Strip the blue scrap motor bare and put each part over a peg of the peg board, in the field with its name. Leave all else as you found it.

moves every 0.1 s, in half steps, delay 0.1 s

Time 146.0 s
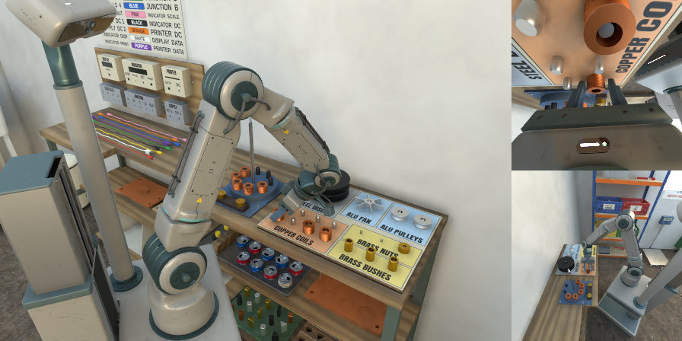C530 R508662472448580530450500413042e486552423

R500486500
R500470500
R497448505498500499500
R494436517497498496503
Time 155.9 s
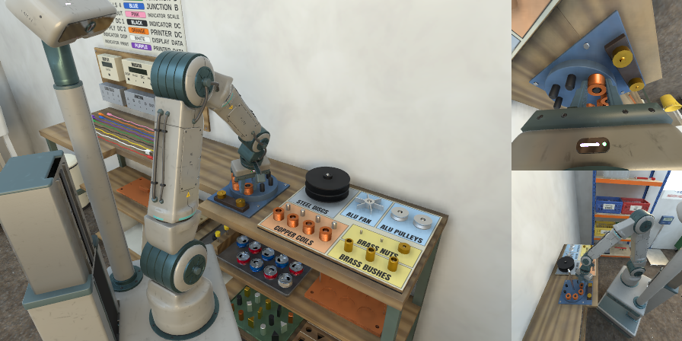C530 R486658501487594532408501461032e463546422

R500470500
R501448498
R509432495500502500500
R527442482500508500500
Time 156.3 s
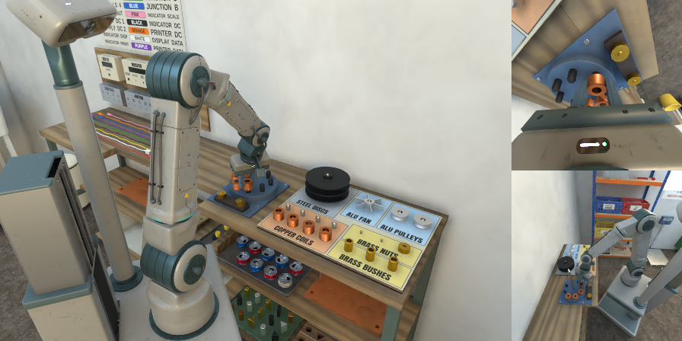C530 R486652501487594532408501461032e461545419

R550464467500512500500
R572486453499516502500
R586498442499520502500
R591504438500522500500
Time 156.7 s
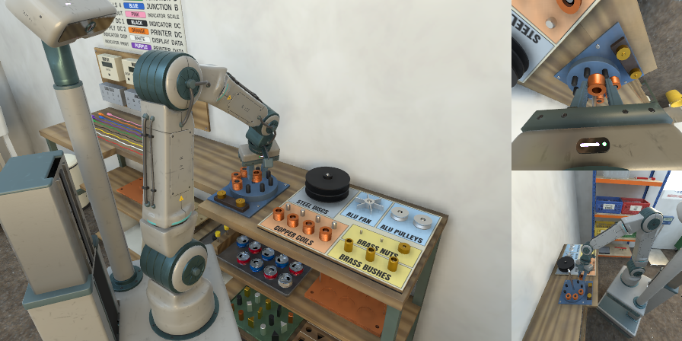C530 R495643495490594533405500469032e459544413

R594504437501522498500
R594504437500522500500
R593506439498522499500
R593506439498524499500
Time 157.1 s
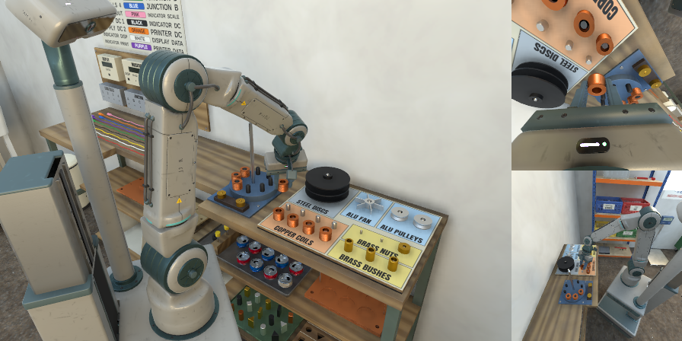C530 R515644481495594535401500485032e462544411

R592504436500522500500
R592504436500522500500
R590508440498522499500
R577522449498520499500e539512519
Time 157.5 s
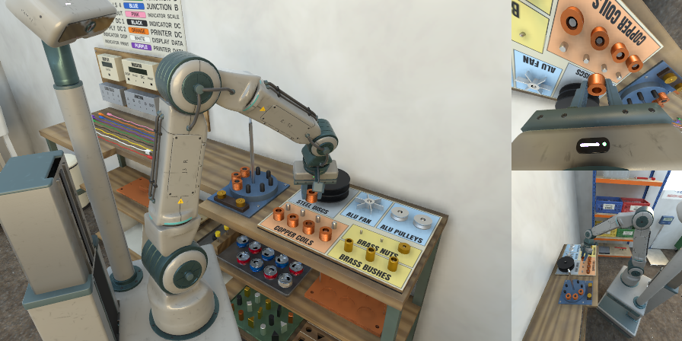C530 R537645466501594535400500504032e470546413

R560536460500514500500
R534538477500508500500
R514532489
R501518498
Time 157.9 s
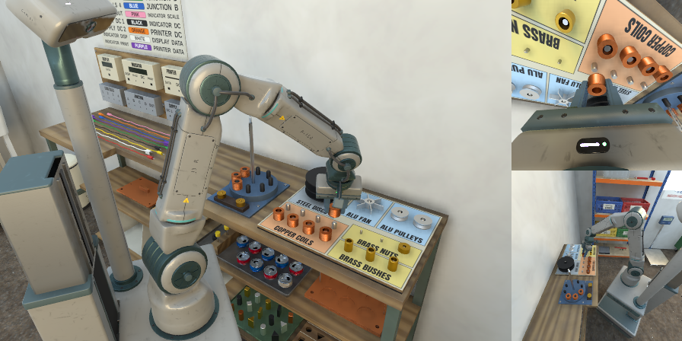C530 R548652459504594534401499512032e477548416

hold
hold
hold
R498508499
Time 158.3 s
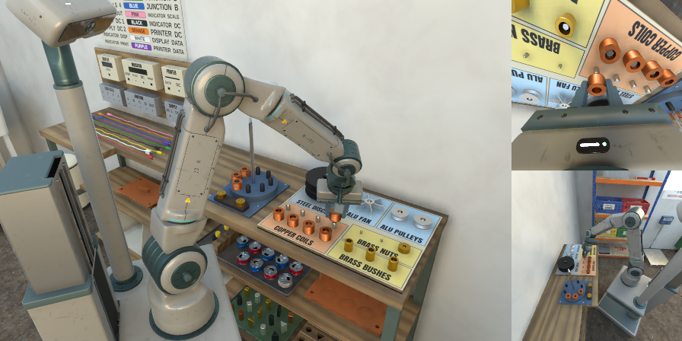C530 R548654459504594534401500513032e478548417

R498518499
R500526500
R500530500
R501530498
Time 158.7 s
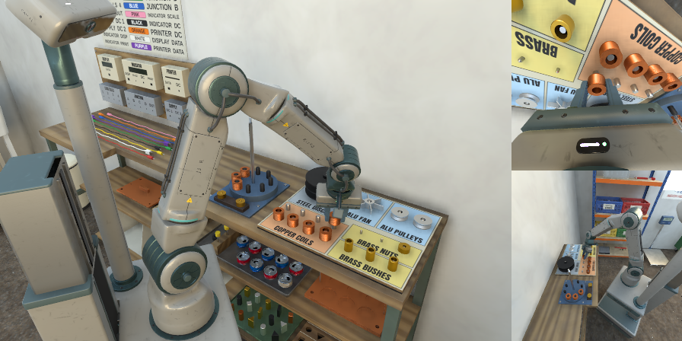C530 R548658459504594534401500512032e479549418

R499524497500500500510
R498512499
R500504500
R500500500
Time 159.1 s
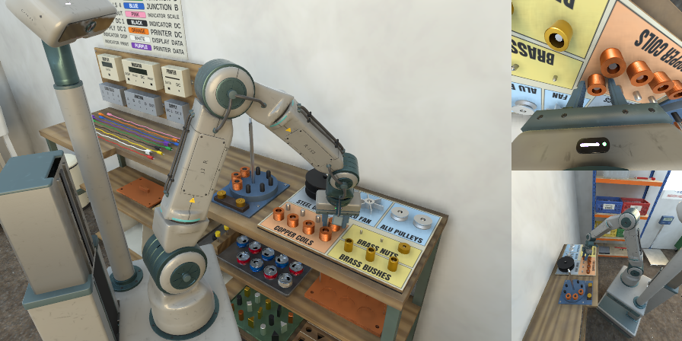C530 R548662458504594534401500512042e482550419

hold
hold
R500488500
R499474502
R496452503
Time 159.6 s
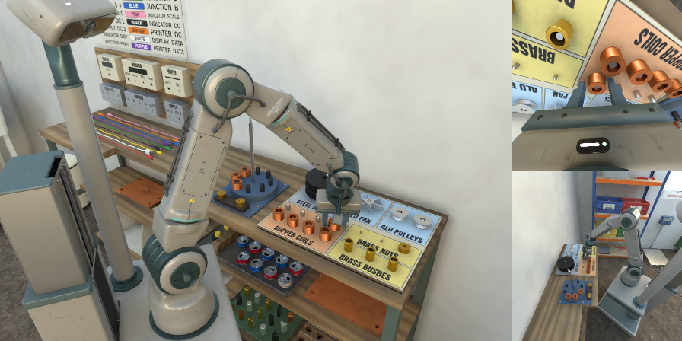C530 R548661458504594534401500512042e482550419

R489440508500502500503
R467450522500504500500
R446470538500506500500
R428484551500508500500
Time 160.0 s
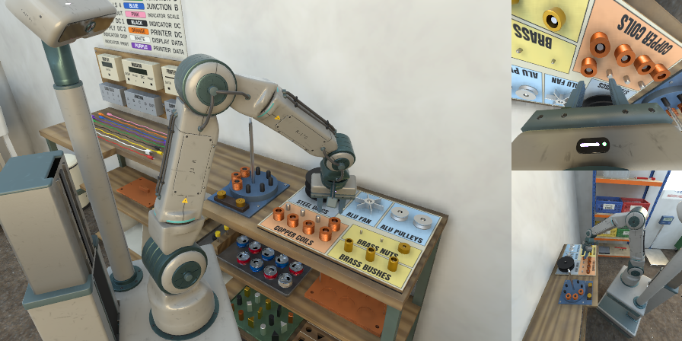C530 R543650462505594534401500515045e474547415

R418488558500508500500
R413490559500508500500
R413492559500510500500
R414492560500510500500
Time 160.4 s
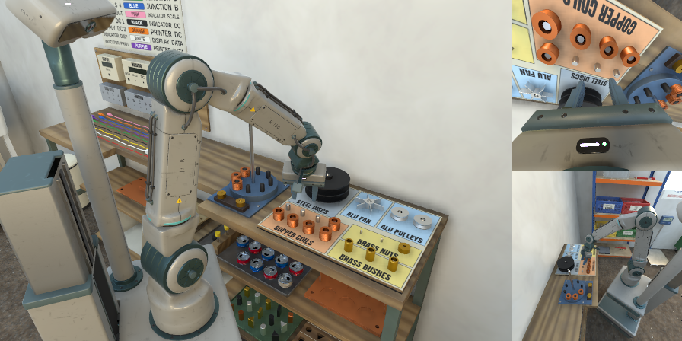C530 R526648474507594534402500521045e464544412

R414492560500508500500
R414490560500508500500
R413490559500510500500
R414490560500510500500
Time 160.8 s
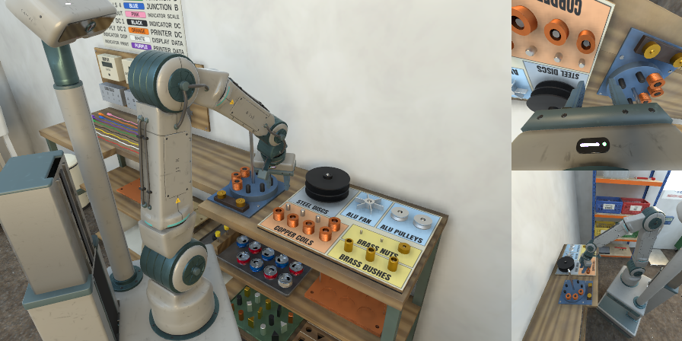C530 R507646487510594533404501527045e457543410

R414492560500510500500
R414492560499510502500
R415494559501510503500
R423504551502508501500
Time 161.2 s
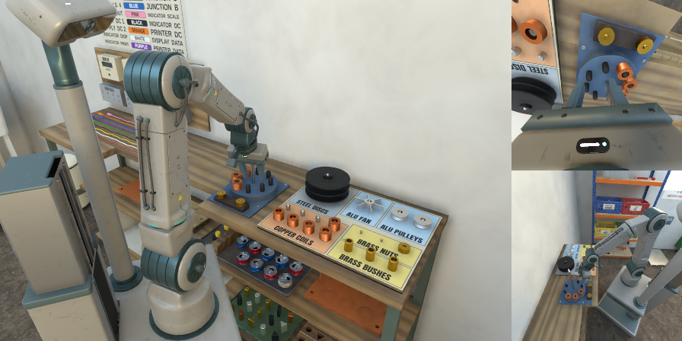C530 R487644502512594532406500535045e454543413

R436516544500506500500
R460524527500504500500
R483526512
R497516501
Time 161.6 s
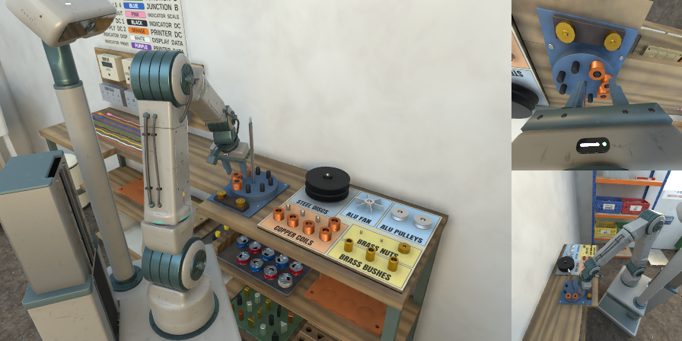C530 R477649508513594531407501538045e455544418

hold
hold
hold
hold
R500508500
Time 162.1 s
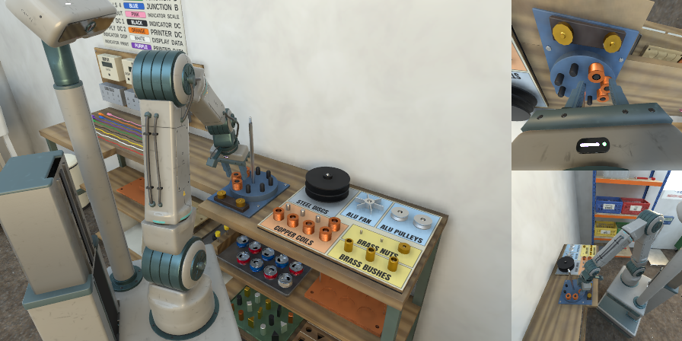C530 R477649508513594532407500538045e455544419

R500516500502500501500
R500528500
R500534500
R500530500
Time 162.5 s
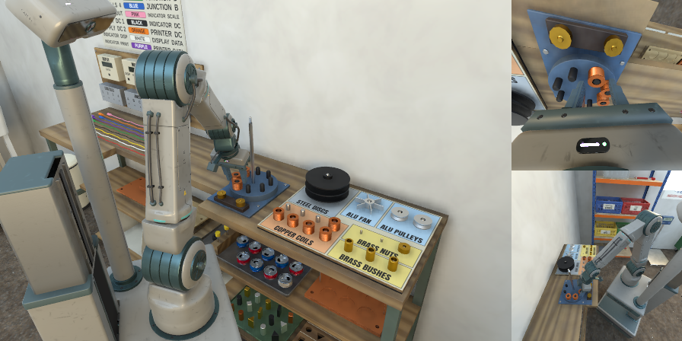C530 R477654508513594532407500538045e456545421

R500522500
R500510500
hold
R500500500
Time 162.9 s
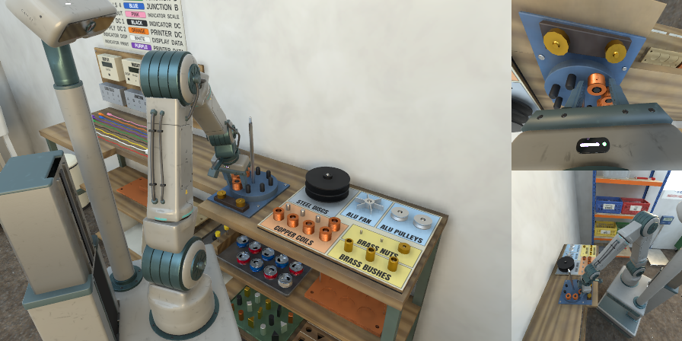C530 R477658508513594532407500538045e457546424

R500500500500500500475
hold
hold
hold
R500492500
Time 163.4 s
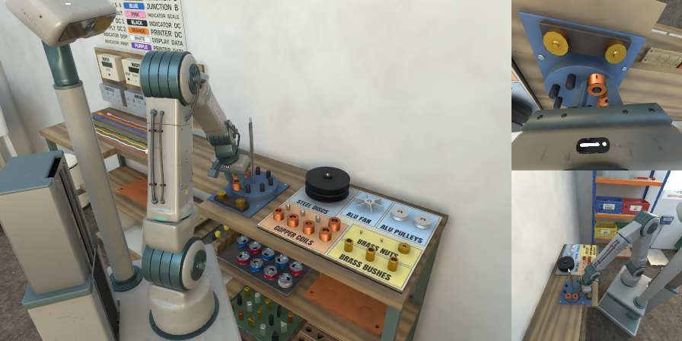C530 R477658508513594532407500538032e457546424

R500482500
R501460498
R504438497
R514434489
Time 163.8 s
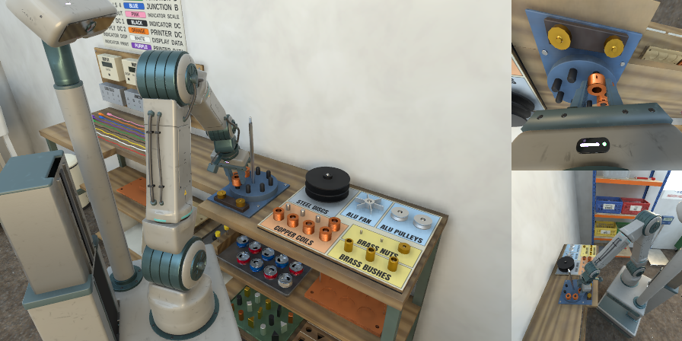C530 R477652508513594532407500538032e456545421

R534452477
R557476461
R577494449
R589502441
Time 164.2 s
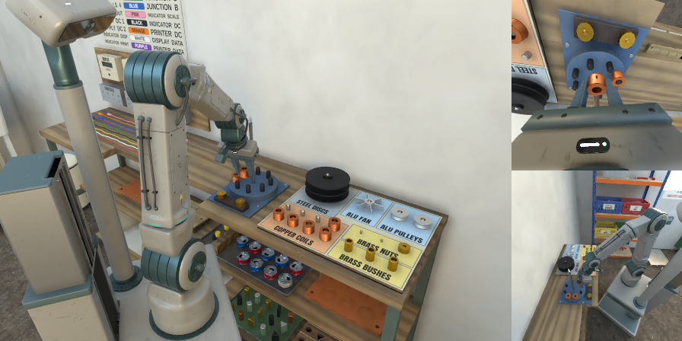C530 R486643502513594532407500538032e454543413

R592504440
R590506440
R588506439
R590506440
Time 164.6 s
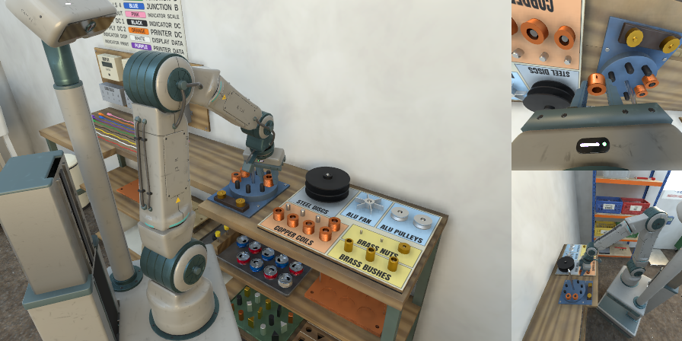C530 R506644489513594532407500538032e456543409

R589506441
R582516447
R567530455
R544540470
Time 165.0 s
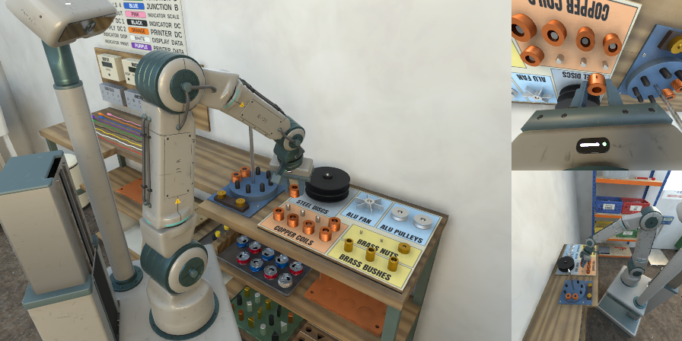C530 R524647477513594532407500538032e460543410

R520536486
R504522496
R501508498
hold
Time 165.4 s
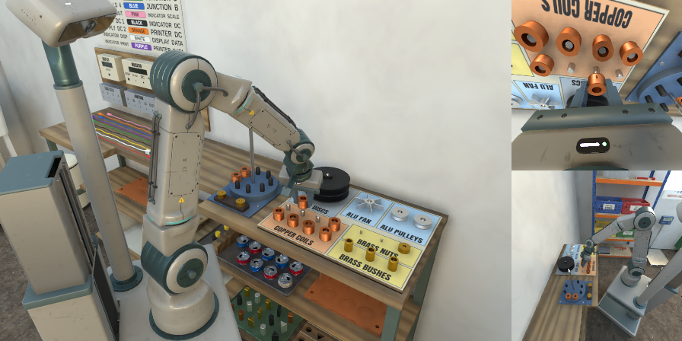C530 R528654474513594532407500538032e465545414

hold
hold
R499508502
R499520502
R500528500e510506521
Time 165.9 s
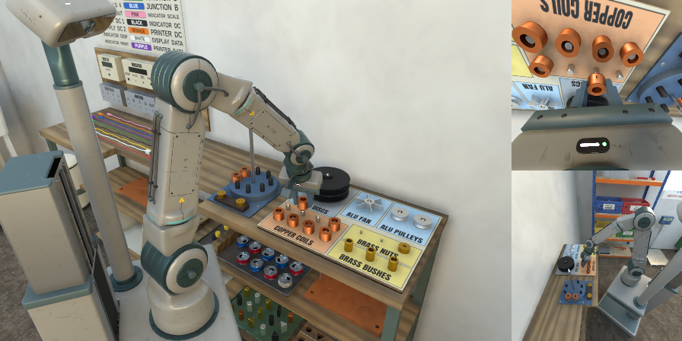C530 R528656474513594532407500538032e466545415

R498532499
R497530501
R501524498500502500510
R501512498
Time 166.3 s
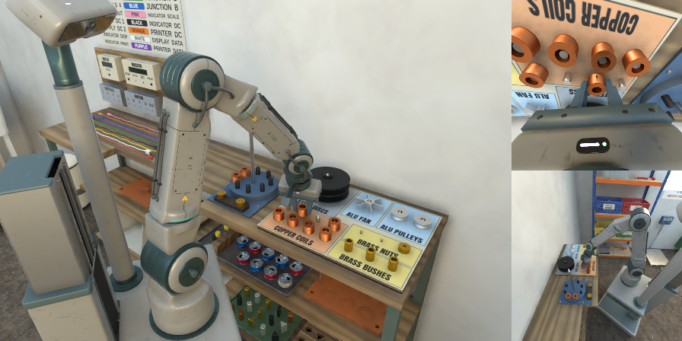C530 R528662474513594532407500538032e468546418

hold
hold
R500500500
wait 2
R500488500
R500474500
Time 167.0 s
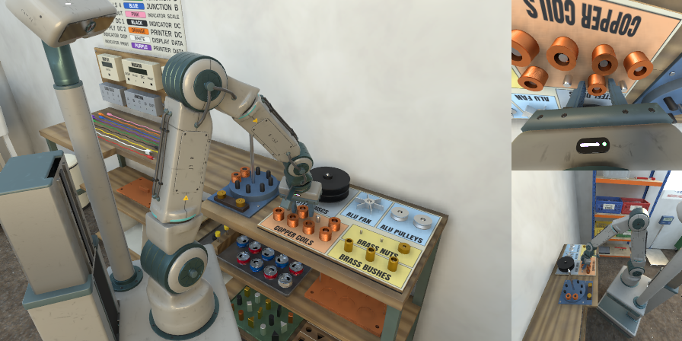C530 R528663474513594532408500538042e469546419

R497454501
R493442505500502500503
R472450520500506500500
R450468533498512499500
